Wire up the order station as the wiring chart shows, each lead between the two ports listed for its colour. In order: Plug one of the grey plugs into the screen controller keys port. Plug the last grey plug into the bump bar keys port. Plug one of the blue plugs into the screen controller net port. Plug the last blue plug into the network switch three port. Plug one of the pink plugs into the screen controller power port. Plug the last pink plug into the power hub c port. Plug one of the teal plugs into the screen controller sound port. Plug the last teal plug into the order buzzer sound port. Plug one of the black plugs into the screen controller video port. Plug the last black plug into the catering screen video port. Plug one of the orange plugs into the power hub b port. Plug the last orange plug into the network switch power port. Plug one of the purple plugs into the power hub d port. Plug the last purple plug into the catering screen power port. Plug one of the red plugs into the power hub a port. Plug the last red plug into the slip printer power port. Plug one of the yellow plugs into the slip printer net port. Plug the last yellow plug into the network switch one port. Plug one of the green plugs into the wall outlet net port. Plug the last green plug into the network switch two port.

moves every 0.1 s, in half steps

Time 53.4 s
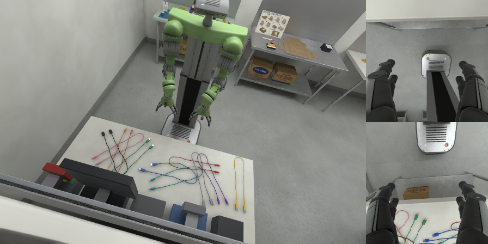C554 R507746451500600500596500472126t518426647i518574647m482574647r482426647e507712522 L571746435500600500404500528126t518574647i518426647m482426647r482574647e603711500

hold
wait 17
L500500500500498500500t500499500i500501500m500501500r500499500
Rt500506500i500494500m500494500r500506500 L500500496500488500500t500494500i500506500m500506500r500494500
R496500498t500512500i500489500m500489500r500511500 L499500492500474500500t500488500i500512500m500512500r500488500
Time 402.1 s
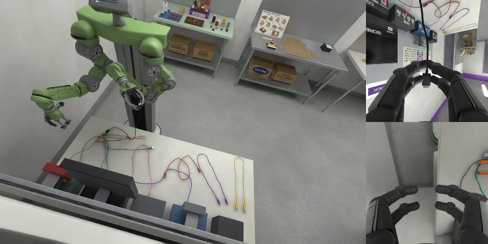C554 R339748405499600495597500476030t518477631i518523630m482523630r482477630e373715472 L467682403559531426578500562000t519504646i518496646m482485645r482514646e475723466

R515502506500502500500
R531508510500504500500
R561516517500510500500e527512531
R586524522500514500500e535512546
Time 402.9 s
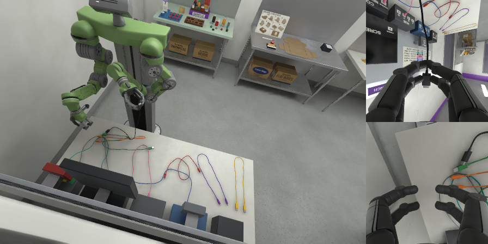C554 R372758413497600496591501459030t518477631i518523630m482523630r482477630e383719487 L467682403559531426578500562000t519504646i518496646m482485645r482514646e475723466

R612532529502520498500
R614532529500520498500
R614532529500518496500
R606534528500516496500
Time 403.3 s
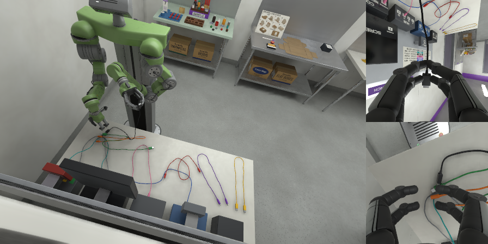C554 R395764419497600496585501447030t518477631i518523630m482523630r482477630e383725493 L467682403559531426578500562000t519504646i518496646m482485645r482514646e475723466

R576542521500512496500
R541548511500508498500
R516540504
R506526503500500498500
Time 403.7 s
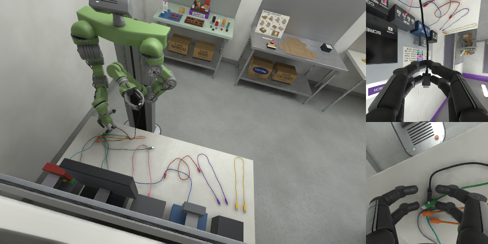C554 R403773421497600497582500443030t518477631i518523630m482523630r482477630e382731494 L467682403559531426578500562000t519504646i518496646m482485645r482514646e475723466

R500512502
hold
hold
hold
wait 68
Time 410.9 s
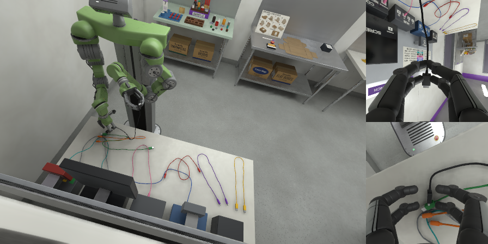C554 R403774421498600497582500443030t518477631i518523630m482523630r482477630e382732494 L467682403559531426578500562000t519504646i518496646m482485645r482514646e475723466

R506508499504508498500
R510518497507516495500
R508524499504514496500
R502526504
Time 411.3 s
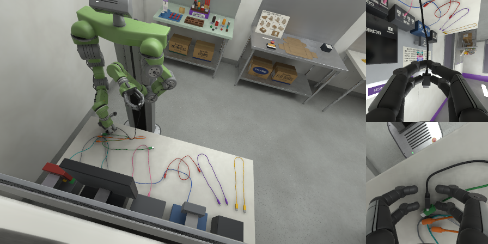C554 R404778421500600500577500436030t518477631i518523630m482523630r482477630e383733492 L467682403559531426578500562000t519504646i518496646m482485645r482514646e475723466

R493516509
R487504513
R486496515
R489492513
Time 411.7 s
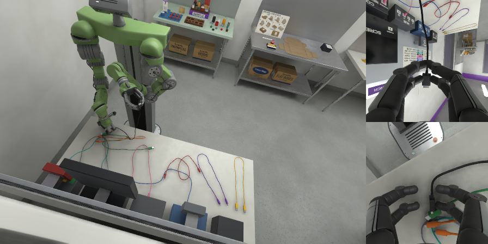C554 R402779423500600500577500436030t518477631i518523630m482523630r482477630e382734495 L467682403559531426578500562000t519504646i518496646m482485645r482514646e475723466

R489492511
R489492509
R491492511
R491492511
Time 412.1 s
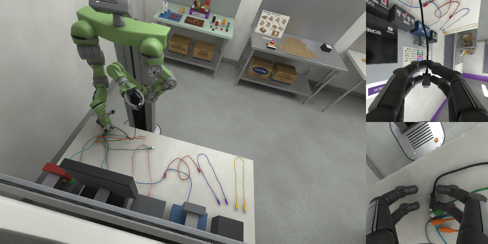C554 R400777425500600500577500437030t518477631i518523630m482523630r482477630e382733497 L467682403559531426578500562000t519504646i518496646m482485645r482514646e475723466

R489494511
R489494511
R501490506498500502500
R514486500496500504500
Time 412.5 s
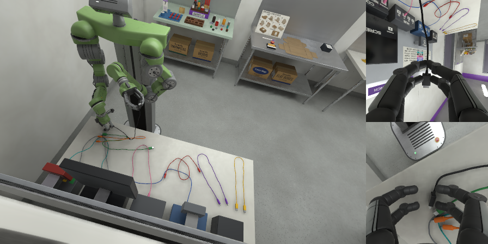C554 R399776426499600499577500436030t518477631i518523630m482523630r482477630e381732499 L467682403559531426578500562000t519504646i518496646m482485645r482514646e475723466

R519486496e499492494
R517490496498500502500e499490494 Le498502500
hold
hold
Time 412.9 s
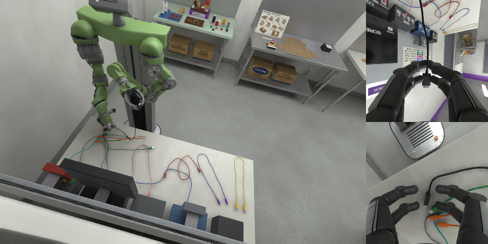C554 R401774425498600498577500436030t518477631i518523630m482523630r482477630e381731498 L467682403559531426578500562000t519504646i518496646m482485645r482514646e475723466

R502498502
hold
R500498502500502500500
R493500507500512500500
R488502515502524498500
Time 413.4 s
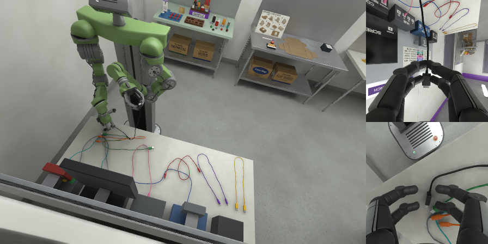C554 R401774426498600498573500432030t518477631i518523630m482523630r482477630e381731498 L467682403559531426578500562000t519504646i518496646m482485645r482514646e475723466

R484506520502534496500
R482510520502536496500
R489510513500522498500
R497508506500508500500
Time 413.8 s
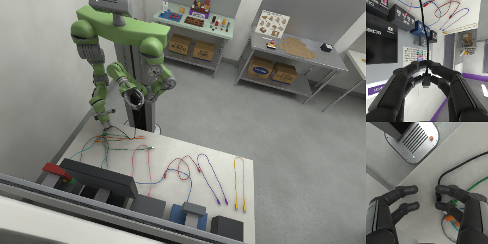C554 R398776429500600499559499419030t518477631i518523630m482523630r482477630e381732502 L467682403559531426578500562000t519504646i518496646m482485645r482514646e475723466

R500504502
R500500504
R497500506
R495500509500500500500
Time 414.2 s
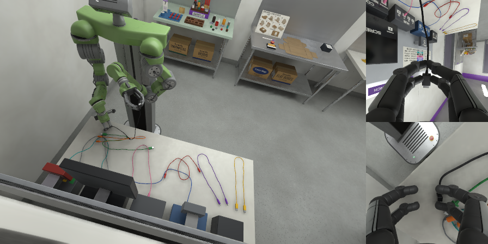C554 R397777429500600499559500419030t518477631i518523630m482523630r482477630e380732502 L467682403559531426578500562000t519504646i518496646m482485645r482514646e475723466

R493500511
R495502511
R495502509
R495504509
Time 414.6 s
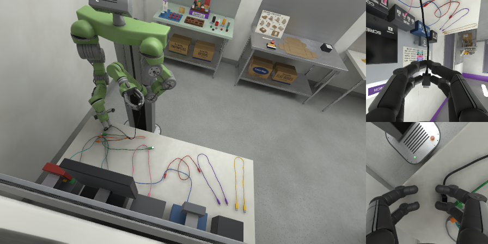C554 R396777431500600499559500419030t518477631i518523630m482523630r482477630e380732505 L467682403559531426578500562000t519504646i518496646m482485645r482514646e475723466

R497506508
R497508506
R500506502
hold
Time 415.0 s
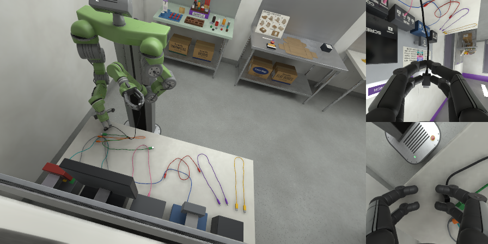C554 R395778432500600499559499419030t518477631i518523630m482522629r482477630e380732506 L467682403559531426578501562000t519504646i518496646m482485645r482514646e475723466

R500498500m500501502
R502490500
R513484491500500502500
R522482482498500504500
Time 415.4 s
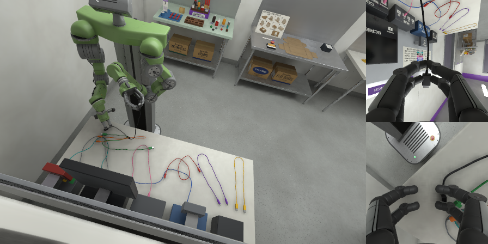C554 R397776431499600499559500419030t518477631i518523630m482523631r482477630e380732505 L467682403559531426578500562000t519504646i518496646m482485645r482514646e475723466

R524484481498500504500
R522490484498500504500
R513496491m500500499
hold
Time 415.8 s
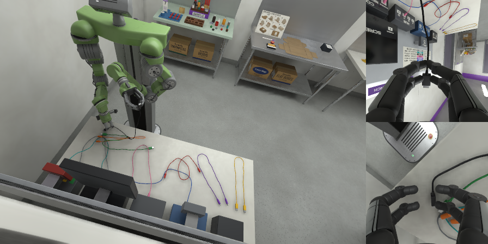C554 R401774428497600498559500419030t518477631i518523630m482523630r482477630e380732500 L467682403559531426578500562000t519504646i518496646m482485645r482514646e475723466

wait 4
R498500502
hold
hold
hold
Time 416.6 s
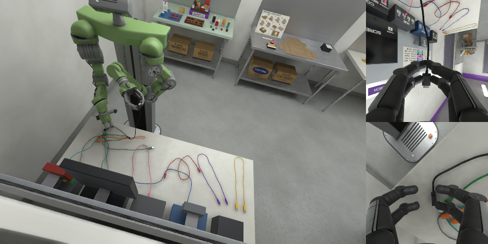C554 R400774428497600498559500419030t518477631i518523630m482523630r482477630e380732500 L467682403559531426578500562000t519504646i518496646m482485645r482514646e475723466

R502500498
R507500493500498498500
R512500483502498498500
R515500473502496498500
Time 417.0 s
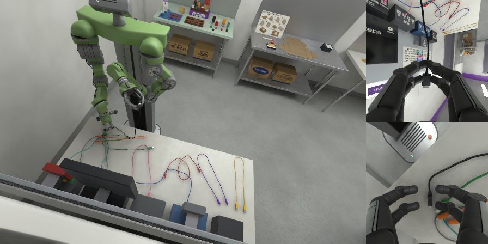C554 R402774425498600499560500420030t518477631i518523630m482523630r482477630e381732498 L467682403559531426578500562000t519504646i518496646m482485645r482514646e475723466

R518502468502496496500
R518502468502496496500
R513506477
R507508489500498498500
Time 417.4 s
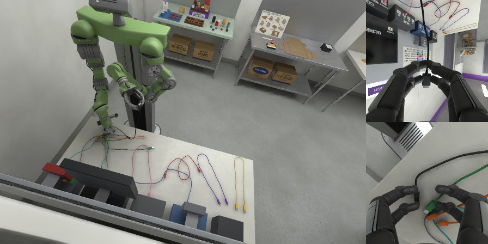C554 R405776419500600500561501421030t518477631i518523630m482523630r482477630e383733490 L467682403559531426578500562000t519504646i518496646m482485645r482514646e475723466

R504508498
R502504502
R502502502
R502500500
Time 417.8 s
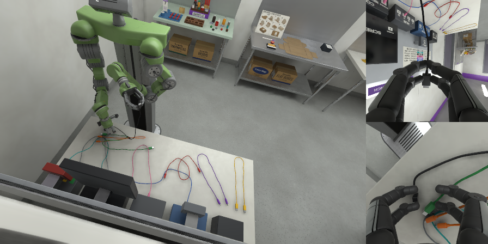C554 R405777419500600500562500421030t518477631i518523630m482523630r482477630e383733490 L467682403559531426578500562000t519504646i518496646m482485645r482514646e475723466

R504500496
R505500494r500500501
R507502495
R507502493r500499501
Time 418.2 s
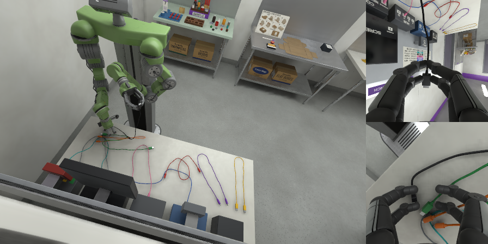C554 R406777417500600500562500421030t518477631i518523630m482523630r482478630e384733488 L467682403559531426578500562000t519504646i518496646m482485645r482514646e475723466

R507504493
R507506495r500499501
R504508496
R502508500
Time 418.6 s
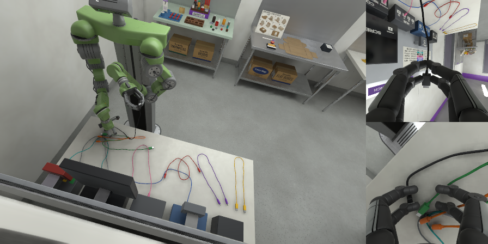C554 R408777416500600500562500421030t518477631i518523630m482523630r482478630e385734486 L467682403559531426578500562000t519504646i518495646m482485645r482514646e475723466

R500508502
Rr500498502 L500500502
R500502504
R497494506r500498503
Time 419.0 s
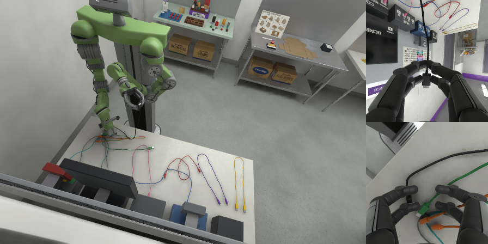C554 R408777416500600500562501421030t518477631i518523630m482523630r482478630e385734486 L467682403559531426578500562000t519504646i518496646m482485645r482514646e475723466

R492486517498500500500r500497503
R487482529496500504500
R487484531r500500499
R489490527498500502500r500501498
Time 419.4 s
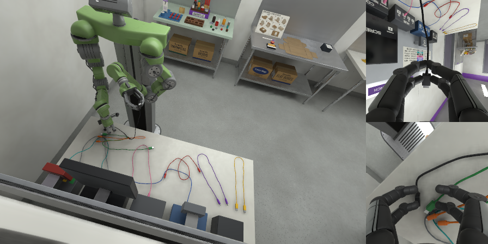C554 R405774421498600498562500421030t518477631i518523630m482523630r482476632e383733491 L467682403559531426578501562000t519504646i518496646m482485645r482514646e475723466

R494494513498500502500
R500498504r500501499
hold
R500500502
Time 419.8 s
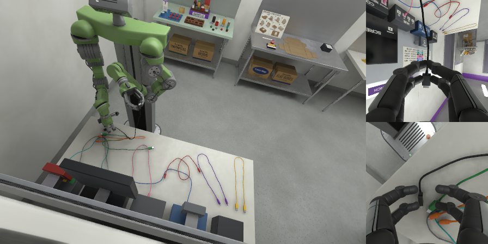C554 R405774422498600498562500421030t518477631i518523630m482523630r482477630e382733493 L467682403559531426578500562000t519504646i518495646m482485645r482514646e475723466

hold
hold
R502490502 L502500502
R502478502 L504504500502500500500
R500462500 L504508498502498502500
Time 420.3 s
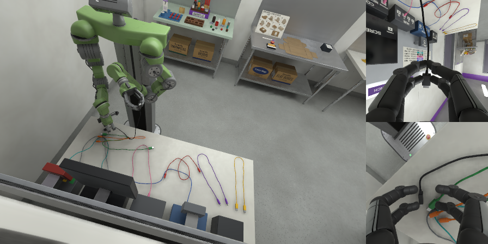C554 R405772422498600498562500421030t518477631i518523630m482523630r482477630e382732493 L467682403559531426578500562000t519504646i518495646m482485645r482514646e475723466

R496450496500494500500 L506512497502496502500
R493454489500466502500 L509516493504496502500
R492468483500436502500 L511520491504496504500
R490478479500418502500 L513522489504494504500
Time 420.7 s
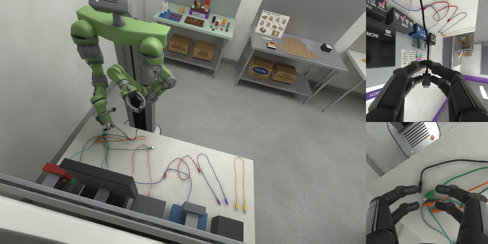C554 R403763419498600497579500438030t518477631i518523630m482523630r482477630e383726491 L469686401561534428576501565000t519504646i518495646m482485645r482514646e476724466

R489482477500414500500 L515526488506494505500
R489486475498412500500 L515526488506494505500
R491488473498412500500 L513526489506494505500
R497490473498412502500 L513526489506492505500
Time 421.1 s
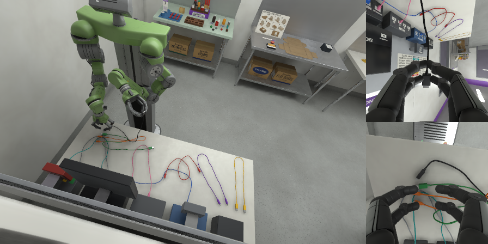C554 R401760413500600496600500497030t518477631i518523630m482523630r482477630e384721487 L472692398563539432573500568000t519504646i518496646m482485645r482514646e477725467

R501494474498412500500 L515526488506492505500
R505498472498410500500 L515526488504494504500
R509500471498412500500e505476476 L515526488504494504500e502508500
R517504472498412500500e507486471 L513524489504494504500
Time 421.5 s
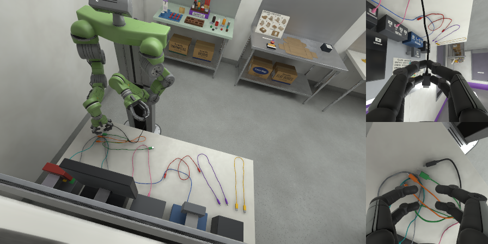C554 R402760407503600496581500559030t518477631i518523630m482523630r482477630e385717482 L475698395565543437569500572000t519504646i518496646m482485645r482514646e477727466

R519506472498412500500e508496467 L511522491504494504500
R519510474500416500500 L509518493504496504500
R519506474500422500500 L509512495504496504500
R514506481498440500500 L506508497
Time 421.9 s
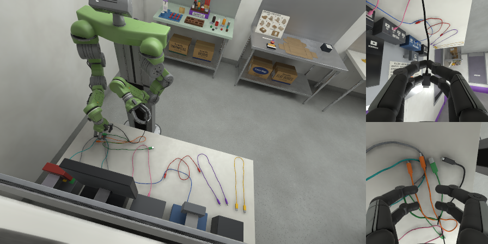C554 R406762401504600499532499595030t518477631i518523630m482523630r482477630e387715475 L478702393566547441567500575000t519504646i518496646m482485645r482514646e477728466

R509502489498462500500 L504504498
R504500496498482500500
L500500504
hold
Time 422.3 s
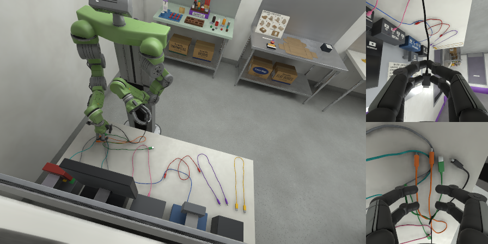C554 R408762399505600499515500599030t518477631i518523630m482523630r482477630e387715473 L478703393566547441566500575000t519504646i518496646m482485645r482514646e477728466

hold
hold
hold
L500498502
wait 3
R504502500t500505500i500495500m500495500r500505500
